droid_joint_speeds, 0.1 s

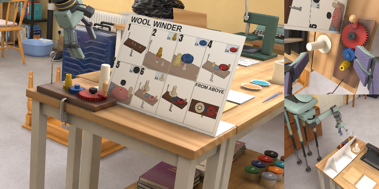R joints -69 108 60 111 83 85 36, 739 38 193, 53 -8 -84, -84 -11 -53, 84. Torso joints 582. Base. Camera -335 -820 467, 82 48 -29, 53 -84 10

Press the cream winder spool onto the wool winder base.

[-0.24, -0.11, -0.12, 0.19, 0.30, -0.37, -1.73, 0.30, 0.000, 0.000, 0.000, 0.00]
